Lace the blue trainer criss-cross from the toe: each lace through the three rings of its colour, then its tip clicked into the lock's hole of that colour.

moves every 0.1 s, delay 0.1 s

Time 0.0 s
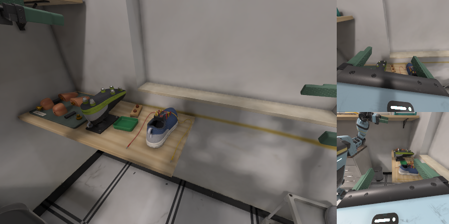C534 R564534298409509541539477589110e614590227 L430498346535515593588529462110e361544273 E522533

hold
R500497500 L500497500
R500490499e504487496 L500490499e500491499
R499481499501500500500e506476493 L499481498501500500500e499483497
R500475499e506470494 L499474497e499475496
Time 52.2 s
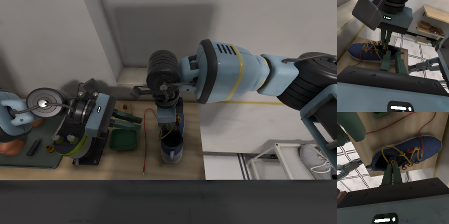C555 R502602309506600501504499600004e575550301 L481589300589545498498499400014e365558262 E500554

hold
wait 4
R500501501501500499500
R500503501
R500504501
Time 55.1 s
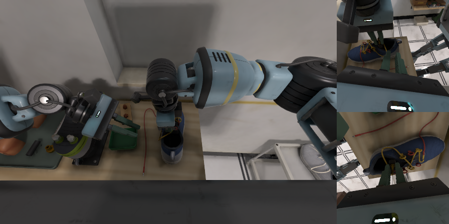C555 R502607309507600502503498600014e574552301 L478594295580559487467524408014e367556265 E500554

R500499500 L496508494511513506500
R501494500 L497508495511512506500
R502486500 L497508495511512506500
R505478501 L497508494511513506500
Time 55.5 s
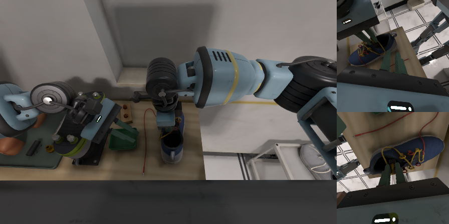C555 R503605309507600502503498600014e575551301 L476598293571568483449535422014e368556267 E500554

R508475501500500501500 L498508494511513506500
R509482503504501505500 L499508495512513506500
R510493505508502509500 L499507495512513507500
R511501506509503511500 L500507495511513507500
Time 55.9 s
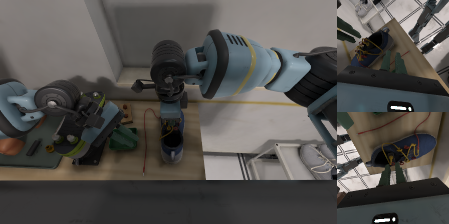C555 R506596310502600506505494600014e582547300 L475602291562577483431542441014e371555270 E500554

R512504506509503511500 L501508495511513506500e505495509
R513506506509502511500 L501508496511512506500
R514505506510502512500 L501507496511512506500
R514505506510502512500 L502508496511513506500
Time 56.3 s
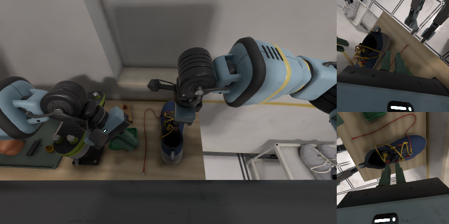C555 R511598313486597521510480598014e597552294 L475605289551585486418543463014e374554275 E500554

R514505506509502511500 L502508497511513506500
R513505506509502511500e530508482 L501509496511513506500
R512504507509503511500 L501510496512513506500
R510504506509502511500 L502510497512512506500
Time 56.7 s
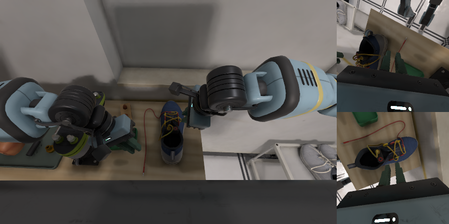C555 R517600315472589536518468593014e610556286 L475608287541591492409540487014e378554279 E500554

R509503506510502512500 L502512497510511507500
R508503506510503512500 L502520495506507511500
R507504506509502510500 L503528493502503516500
R507509508505501507500 L503534492500500518500e539510527
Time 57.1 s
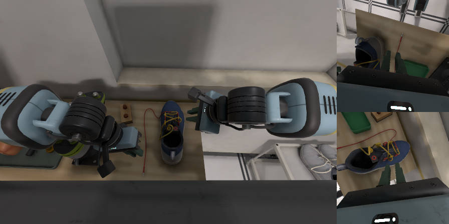C555 R521601318459577549527459587014e620562276 L476616285528596499404528505014e387557286 E500554

R507514511502501503500 L502536493500499518500
R502514510 L501530495500500515500
R496511507 L501521497500500510500
R496506504 L500511498500500505500
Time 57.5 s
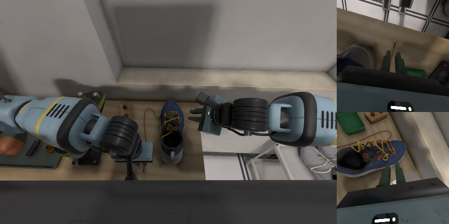C555 R523607322456573552530457585014e621565274 L477629282504600499400504505014e401562294 E500554

hold
hold
hold
hold
L500502500
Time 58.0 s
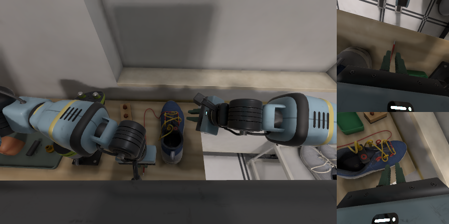C555 R522608322457573552530457585014e620565274 L477631282501600499400501505014e402562294 E500554

L500506500500499500500
L500509499
L501511499500499501500
L501512499
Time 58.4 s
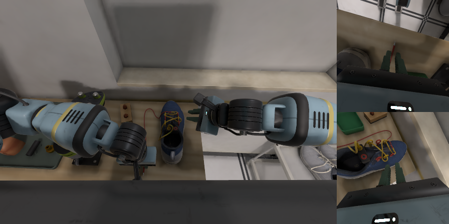C555 R522608322457573552530457585014e620565274 L477635282500600499400500503014e403565294 E500554

L500512500501499500500
L500510500
L500507499500499500500
hold
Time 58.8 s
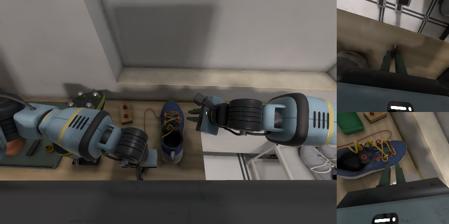C555 R522608322457573552530457585014e621565275 L478639281500600500400500502014e403567293 E500554

L500502500
L500502500500500500486
hold
hold
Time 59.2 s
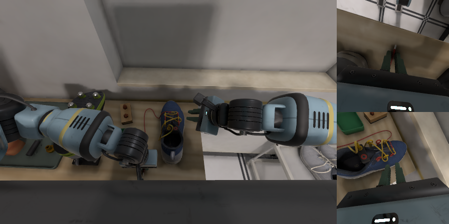C555 R522608322457573552530457585014e620565275 L477639282500600500400500502005e403567293 E500554

hold
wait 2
R499500501 L499492501
L499482502
R499501501 L498469507
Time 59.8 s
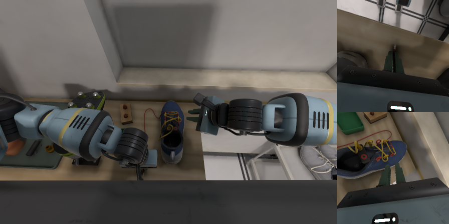C555 R522608322456573552529457585014e620565275 L477636282500600500400500502004e402565294 E500554

R499502502 L497463512500499500500
R499503502500499500500 L498467517500493500500
R499503502 L499475522500487500500e496482502
R499503501 L500479527500483500500e497483502
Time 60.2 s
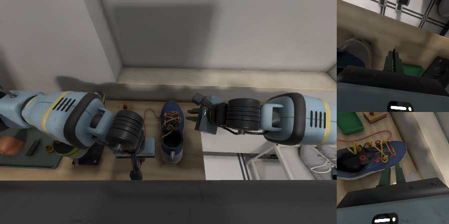C555 R522609323456573552529457585014e620566275 L477623288500600500400500495004e400556295 E500554

R498502501501500500500 L500480530500482500500
R498502501 L500482533500482500500
R498502502 L501485535500482500500
R498502502 L503487537500482501500
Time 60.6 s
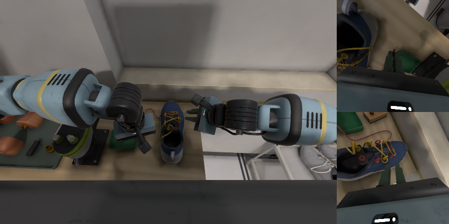C555 R521610324456573553529456585014e619567275 L477614301500600500405500468004e401552295 E500554

R499502502 L505490539500482502500
R499502502 L507494541500482504500
R499503502 L508497543499483505500
R499503501500499500500 L509499543499483505500
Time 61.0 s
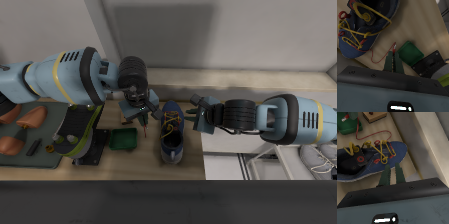C555 R520611325456573553529456585014e618568276 L479611319496600499417496444004e410550299 E500554

R499502501 L510501541499483505500
R498502502 L513502536499482505500
R498502502 L517503530499483505500
R499502501 L525505522497488506500
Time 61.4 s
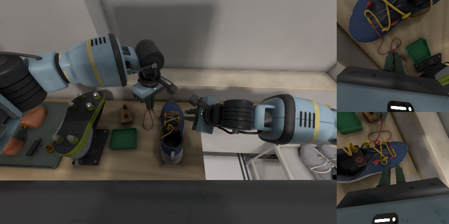C555 R520612325456573552528456585014e618568276 L485611336489599494436488424004e426550303 E500554

R499502501501500500500 L533508515496493507500
R499503502 L536509504495494507500
R499503502 L532509494494492507500
R498502501 L520507488494489505500
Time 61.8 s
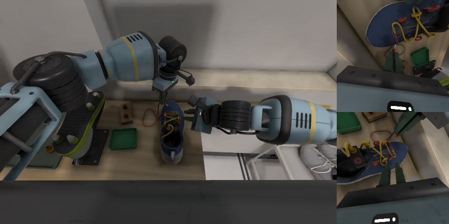C555 R519613326456573553528455585014e617569276 L498614340481597485448476418004e450552302 E500554

R498502501 L509504486494485503500
R498502502 L503502484493483503500
R498502502 L501503483493484503500
R499502501500499500500 L501502486495487502500
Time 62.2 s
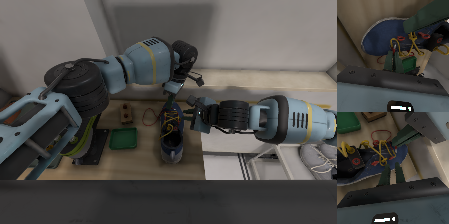C555 R519614327456572553528455585014e616570277 L503616334480593471469466411004e455555301 E500554

R499501501 L500501490496491501500
L500500495498495501500
R500500500
L500500500
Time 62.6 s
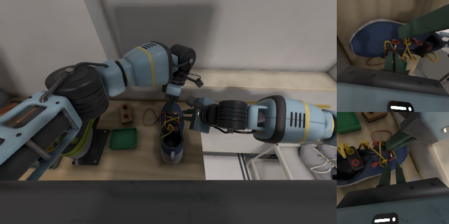C555 R518614327455573552527455585014e616570277 L503616330482592464481461410004e454556301 E500554

hold
hold
R500501501 L500501500499500500500
R499502501 L500502500
R498502501e498498502 L500502500499500501500
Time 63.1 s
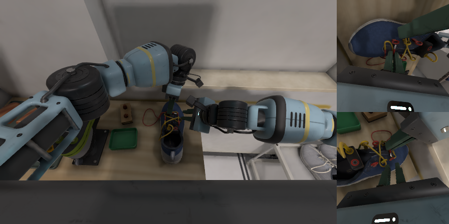C555 R518615327455573552527455585014e616570277 L503617330482591463481460410004e454556301 E500554

R498503502
R498503503 L502501500
R498504502500501500500 L503501499
R498503502 L505500499
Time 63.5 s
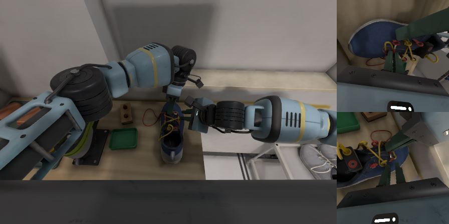C555 R517616329456572553528455585014e615570278 L503617330481591463481459411004e456557301 E500554

R498503502 L507500499
R498503502 L508501498
R498504502 L507501498
R499503502 L505500499
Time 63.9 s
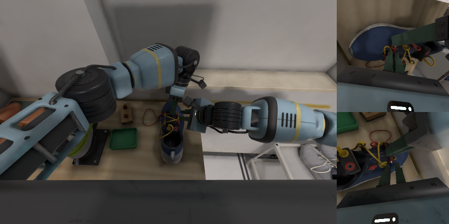C555 R516617330456572553528455585014e614571278 L506618329481591463481460410004e459557300 E500554

R499503501 L504500499
hold
hold
R499503501500500500486
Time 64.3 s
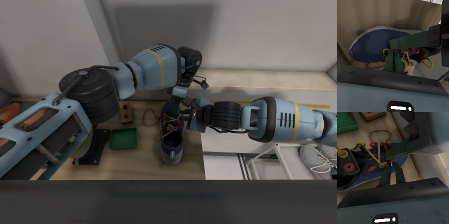C555 R516617330456572553528455585014e614571279 L507618329481591463481460410004e460557300 E500554

hold
R500502501
hold
hold
hold
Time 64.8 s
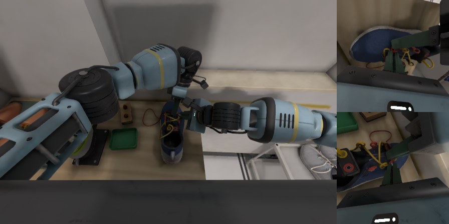C555 R516618330455572553528455585003e614572278 L507618329481591463481460410004e460557300 E500554

hold
L500500499499500500500
L500500499499500500510
hold
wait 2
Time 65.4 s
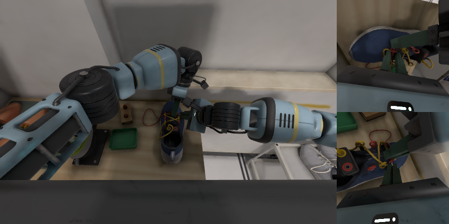C555 R516618330456572553528455585003e614572278 L507618329481591463481459411014e460557300 E500554

R501500499 L500498501
R504500499 L501495502
R508500498 L500489503
R512500497 L497484502
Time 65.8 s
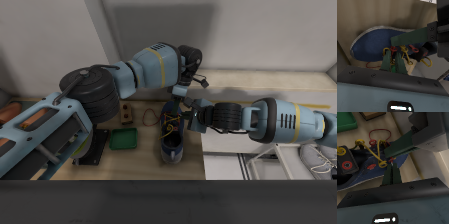C555 R518618329456572553528455585003e615571277 L507615330481591462481459411014e461555300 E500554

R515499496 L492484502501499498500
R517497496 L488487503502498495500
R517494496 L485492503503497492500
R518490497500499500500 L484497503505496489500
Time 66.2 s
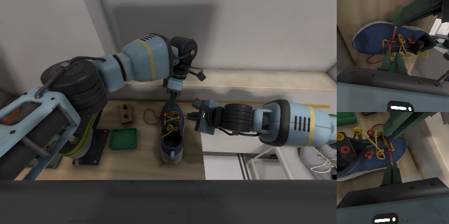C555 R525617327456572553528455585003e621569272 L503610331488593465481463409014e449553303 E500554

R519480497500498502500e519480487 L484499503505496487500
R519465497501496504500e523472484 L484499503505496487500
R520455496501495505500 L484499503505495487500
R520453496501495505500 L483499503505495487500
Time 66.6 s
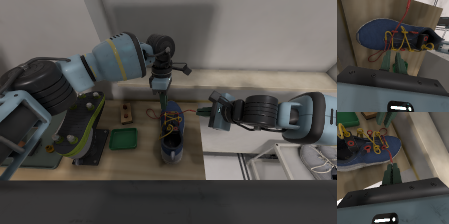C555 R534603325449569552526455586003e631558264 L496609332509596472481474405014e428555303 E500554

R518452497501495505500 L483498504506496487500
R516451498501495505500 L483499504506496487500
R512450499502496508500 L483498504505495487500
R508449501503497511500 L483498504505495487500
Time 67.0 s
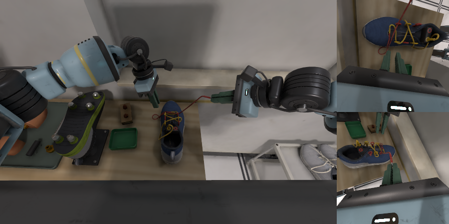C555 R541581324440563550524455586003e638549254 L488608334529594482484486402014e410559298 E500554

R504447502504498513500e508486484 L483498504506496487500
R501446503504498513500e506487488 L483498504506496488500e467506482
R499446504504498514500 L483498504505496488500e469506481
R498446504504498514500 L483498504505495487500
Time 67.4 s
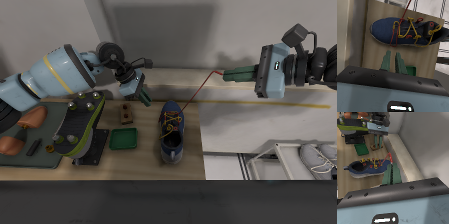C555 R542558325427546551530455584003e640544249 L481607336548588492489497401014e396562291 E500554

R499447504504498514500 L483498504505495487500
R499446503505498514500 L482496504506496487500
R499452503504499512500 L484497503505496488500
R499463503503499509500 L488498502503497491500
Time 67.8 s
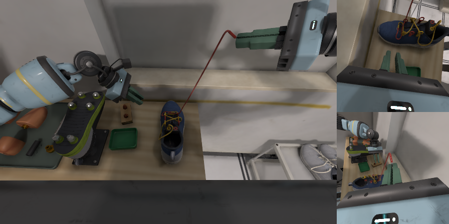C555 R541535326419528552537456582003e640542249 L473606337564577502496506400014e384566282 E500554

R493477500501498506500 L493499502502498495500
R483491497498497502500e494494513
R470498493494495500500e489490522
R458499490491493499500e483491532
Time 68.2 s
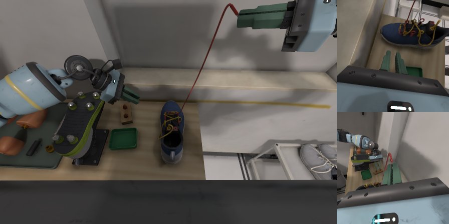C555 R534528325415525547535460585003e637540255 L472605338567574505498508400014e382567279 E500554

R450501488490492498500e477490538
R448502487490492498500 L499500501
R449504486489492498500
R450508485489492497500
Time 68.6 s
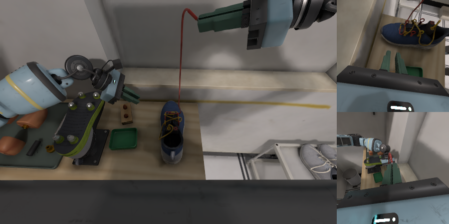C555 R511530320411533531523474594003e626535272 L472606338567574505498508400014e382567279 E500554

R451512484489492496500
R453516484488492494500e462489531
R454520484487492492500e460490529
R455522484488492492500e458494527
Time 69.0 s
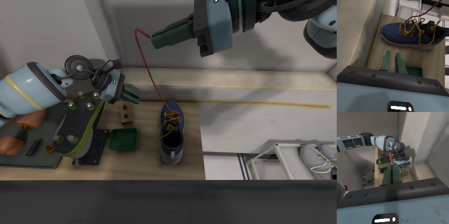C555 R490536314412545513510490599003e610531286 L472606338567574505498508400014e382567279 E500554

R461526485488492492500
R469532488488493491500
R483537494490494489500
R501544501492496486500
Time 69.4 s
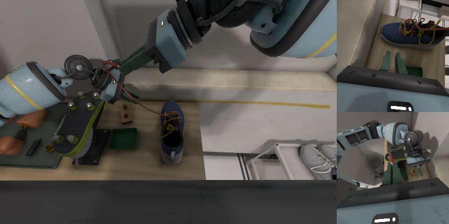C555 R477550309419558495499508600003e595533295 L472605338567574505498508400014e382567279 E500554

R514548506493498485500
R519550509493498485500
R520549510493498484500e496507502
R521547511494498484500
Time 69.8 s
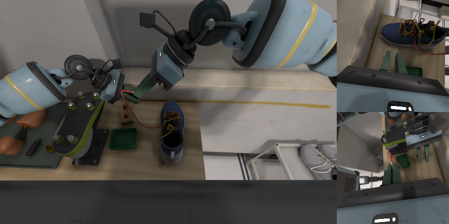C555 R484572313434573484499520598003e592538296 L472605338567574505498508400014e382567279 E500554

R520544512495499483500 L503499496502500499500
R520543513495500483500 L508498490505499500500
R519539514496500483500 L513495484508497501500
R519538515496500482500 L518494478511496501500
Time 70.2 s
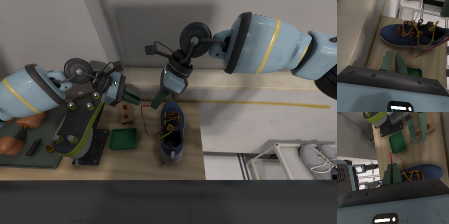C555 R493590318454586477504528596003e587541298 L475604334567574511500515401014e380567277 E500554

R517534513497500484500 L521492474513495501500
R514526510498500488500 L523491472514495501500
R509516506498500493500 L520492476513496501500
R504507503499500497500 L516494481510497501500
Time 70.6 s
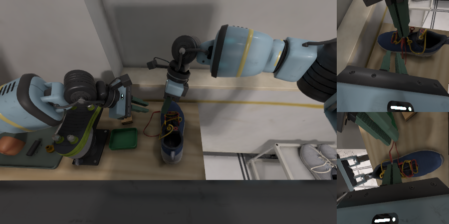C555 R499602323470592473509531595003e581543300 L484601323564570530506535406014e378567275 E500554

L510496489506498500500
L504498496
hold
L500500500
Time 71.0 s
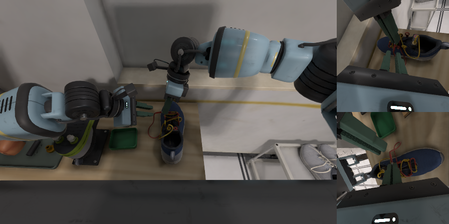C555 R499602323471592473510531595003e581543300 L486600319564568535508539408014e379569275 E500554

hold
hold
hold
hold
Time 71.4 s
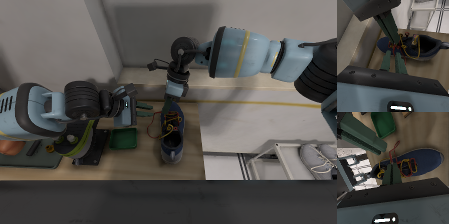C555 R499602323471592473510531595003e581543300 L486600319564569535508539408014e379569275 E500554

hold
hold
hold
L501502501
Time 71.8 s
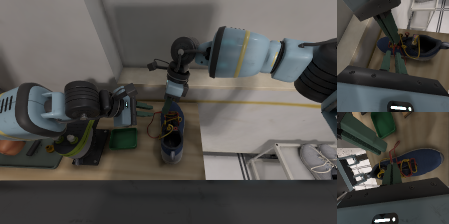C555 R499602323471592473510531595003e581543300 L486600319564569535508539408014e379569275 E500554

L503504501500499501500
L505506502
L507507503500499501500
L507508503500498501500
